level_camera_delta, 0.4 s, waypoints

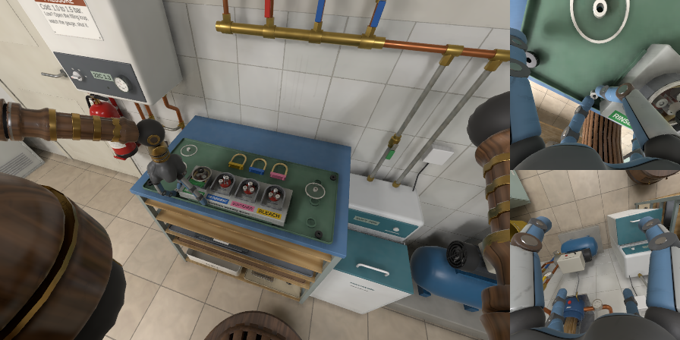R 821 449 154, 0 100 0, -25 0 97, 195, tips 0 -110 179, 109 0 179, 0 109 179, -109 0 179. L -313 686 504, 0 100 0, 49 0 87, 11, tips 0 15 179, 139 0 163, 0 -16 178, -142 0 161. Base. Camera 709, 0 75 66, 100 0 0

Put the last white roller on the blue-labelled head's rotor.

R500500500m500500500 L501480500500500500489t500496498i491500506m500507497r512500508 B500500500
